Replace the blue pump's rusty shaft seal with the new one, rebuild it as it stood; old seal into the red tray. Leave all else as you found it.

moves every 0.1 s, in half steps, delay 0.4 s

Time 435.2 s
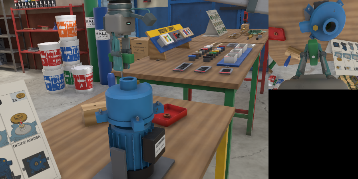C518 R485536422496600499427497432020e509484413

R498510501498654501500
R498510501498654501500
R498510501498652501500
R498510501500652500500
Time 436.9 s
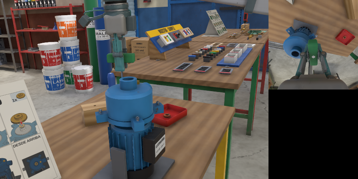C518 R484536422501600503521496598020e506484411

R496480498500472500500
R490484494498442501500
R483492491500404500500
R480494489500378500500
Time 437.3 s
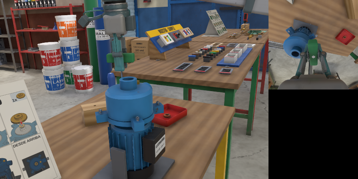C518 R484535422502600503520496598020e506483411

R478492487500364500500
R476492486500358500500
R474492487500356500500
R476492486500354500500
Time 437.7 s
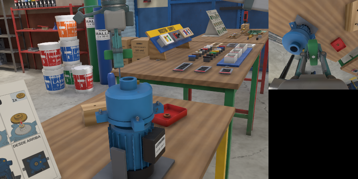C518 R482533421500600504473497596020e505481410

R477492488500354500500
R477492488500354500500
R477492488500354500500
R478492487500354500500
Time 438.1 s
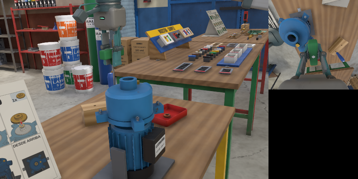C518 R478531418498600503411497544020e502480408

R478492487500354500500
R480492486500354500500
R482494485500354500500
R487496482500354500500
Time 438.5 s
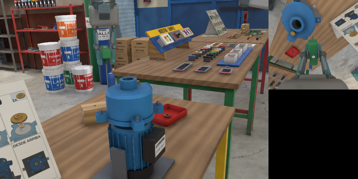C518 R474530416496600500408497461020e499478408

R492498479500356500500
R496498477500356500500
R499498475500354500500
R502498476500354500500
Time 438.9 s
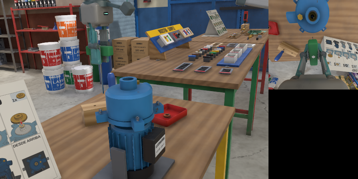C518 R471529414498600497469497405020e495477407

R502500476500354500500
R501500474500354500500
R501500474500354500500
R500500472500354500500
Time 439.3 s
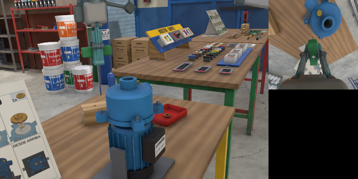C518 R470528410500600497551497414020e493477404

R501500474500354500500
R501500474500354500500
R501500474500356500500
R499498475500360500500
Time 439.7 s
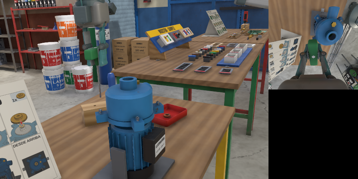C518 R471529405503600498598497482020e492477399

R500498477500378500500
R499500482500402500500
R500500488500438500500
hold
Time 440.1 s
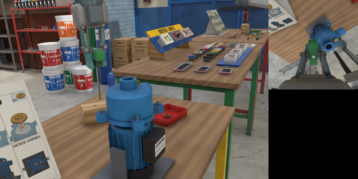C518 R471529401503600501579497562020e492477394

hold
hold
hold
R500518500
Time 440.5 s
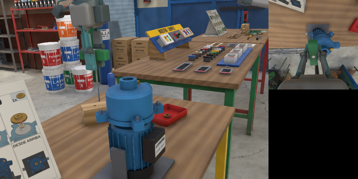C518 R471529399503600503544497590020e493477391

R500534500498500501500
R500534500
R500522500
R500514500
R500512500
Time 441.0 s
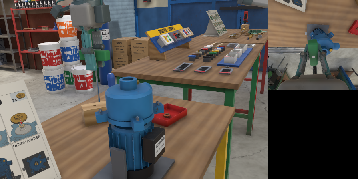C518 R471530399503600502544497590020e493479391

hold
R500506500
hold
hold
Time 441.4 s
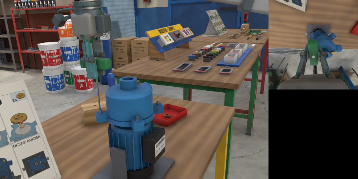C518 R471534399502600502543497590020e493482391

R500504500500534500500
R500504500500570500500
R500504500500608500500
R500504500499632498500
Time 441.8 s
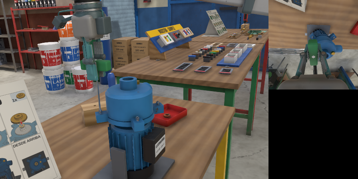C518 R471535399502600502543497590020e493483391

R500504500499644498500
R502504499500650500500
R502504499500652500500
R502504499500652500500
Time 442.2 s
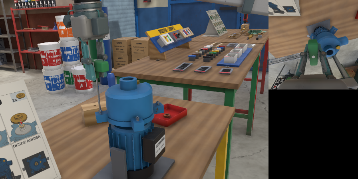C518 R471535399503600501583497556020e493483392

R500504500497652499500
R500504500497652499500
R499504498498652501500
R501504497500652500500
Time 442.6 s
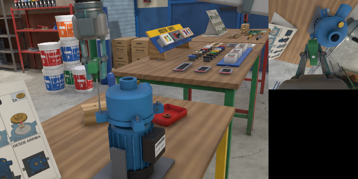C518 R471535399502600498596498473020e493483393

R499504498500652500500
R499504498500652500500
R499504498498652501500
R499504498498652501500
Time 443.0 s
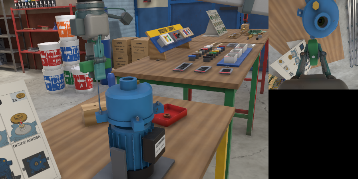C518 R471535399500600497540498408020e495483394

R497504499498652501500
R497504499500652500500
R497504499500652500500
R497504499500652500500
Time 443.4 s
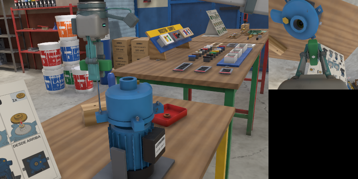C518 R471535398497600498454497411020e496483393

R498504501498652501500
R498504501498652501500
R498504501498652501500
R498504501500652500500
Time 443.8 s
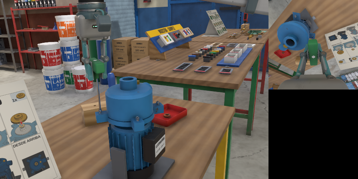C518 R471535398497600501402498479020e496483391

R500504500500652500500
R500504500500648500500
R500504500500636500500
R500502500500618500500
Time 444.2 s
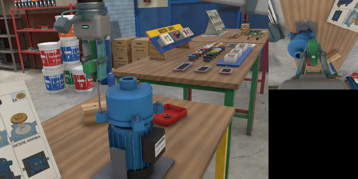C518 R471535398499600503422497562020e495483391

R500494500500578500500
R500484500500534500500
R500482500500476500500
R500488500500426500500
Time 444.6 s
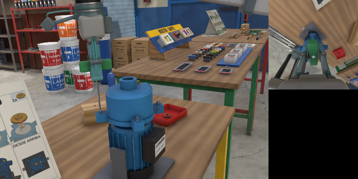C518 R471535398501600503490497599020e494483391

R500496500500388500500
R499500498500366500500
R501498497500356500500
R501498497500352500500
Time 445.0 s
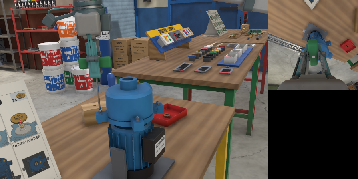C518 R471533398501600503489497599020e494481391

R500500500500350500500
R500500500500350500500
R501500502500350500500
R502500499500350500500
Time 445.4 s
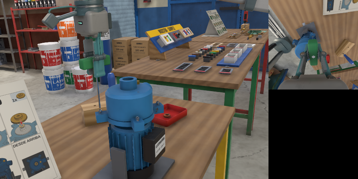C518 R471533398499600503420497560020e495481390

R502500499500350500500
R502500499500350500500
R501500502500350500500
R501500502500348500500
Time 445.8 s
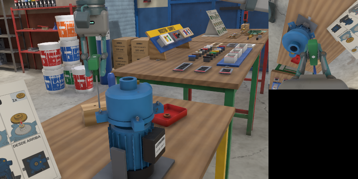C518 R471533398497600501403497477020e496481391

R501498502500348500500
R500498500500350500500
R500498500500350500500
R500500500500350500500
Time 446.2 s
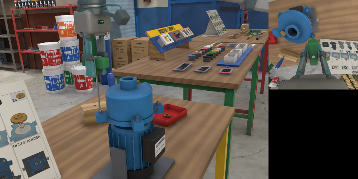C518 R471533398497600498456497410020e496481393

R501500502500350500500
R501500502500350500500
R498500501500348500500
R498500501500348500500
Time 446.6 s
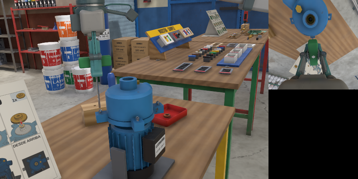C518 R471533398500600497541497409020e495481394

R498500501500350500500
R500500500500350500500
R500502500500350500500
R500502500500352500500
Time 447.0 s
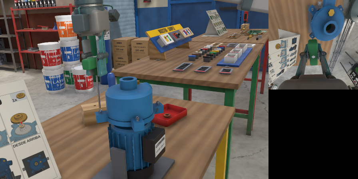C518 R471533399503600498597497475020e493481393

R500504500500368500500
R500504500500392500500
R500510500500432500500
R500514500500466500500
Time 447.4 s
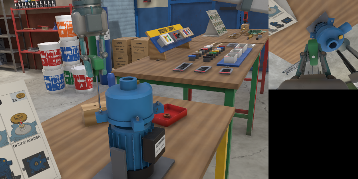C518 R471533399503600500581497558020e492481392

R500512500
hold
R500504500
R500504500500500500500
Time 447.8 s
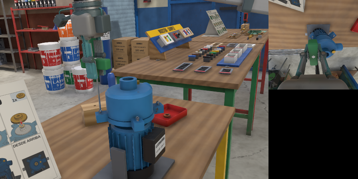C518 R471534399503600502545497589020e493482391

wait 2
R500504500500534500500
R500504500500572500500
R500504500500610500500
R500504500500632500500
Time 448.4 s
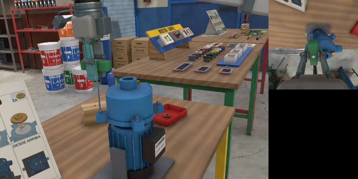C518 R471535399502600502543497590020e493483391

R500504500500646500500
R500504500500650500500
R500504500498652501500
R500504500498652501500
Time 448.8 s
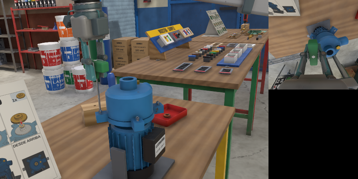C518 R471535399503600501583497556020e493483392

R500504500498652501500
R499504498500654500500
R499504498499654498500
R499504498500654500500
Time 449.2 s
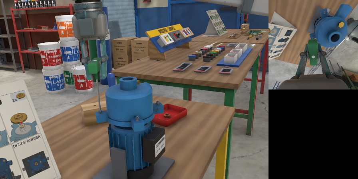C518 R471535399502600498596498473020e493483393

R499504498498652501500
R499504498498652501500
R499504498498652501500
R499504498498652501500
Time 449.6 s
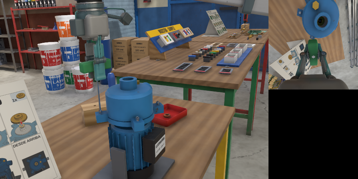C518 R471535398500600497540498408020e494483393

R499504498500652500500
R497504499500652500500
R497504499498654501500
R498504501498654501500
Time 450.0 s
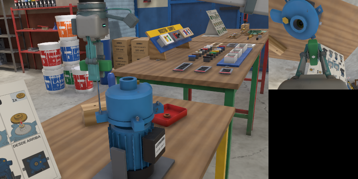C518 R471535398497600498455497411020e496483393

R498504501498654501500
R498504501498652501500
R498504501500652500500
R498504501500652500500
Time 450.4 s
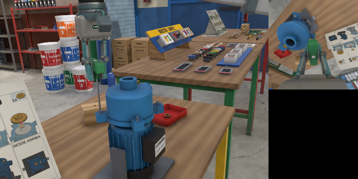C518 R471535398497600501402497479020e496483391

R498504501500652500500
R500504500500650500500
R500504500500638500500
R500502500500618500500
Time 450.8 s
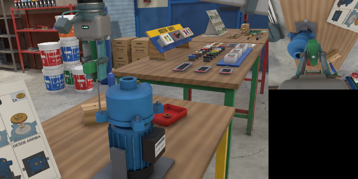C518 R471535398499600503421497562020e495483390

R500494500500580500500
R500484500500536500500
R500482500500476500500
R500484500500426500500
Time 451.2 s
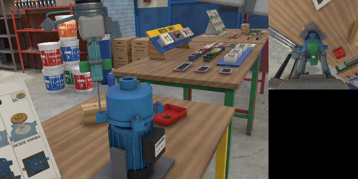C518 R471535399501600503490497599020e494483391

R499494498500388500500
R499500498500366500500
R501500497500356500500
R502498499500352500500
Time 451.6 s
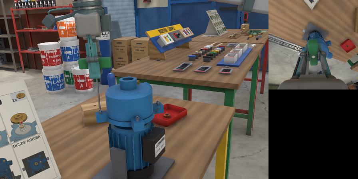C518 R471533399501600503489497599020e494481391

R500500500500350500500
R500500500500350500500
R502500499500350500500
R502500499500350500500
